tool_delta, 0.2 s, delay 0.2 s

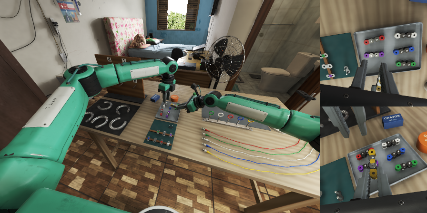R 118 425 523, -67 60 44, 54 -1 84, 14. L 36 384 548, -3 100 2, 58 1 81, 24. Camera 521, 0 63 78, 100 0 0

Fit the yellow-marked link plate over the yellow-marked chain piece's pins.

R483523543506500496486 L578458486500500500500
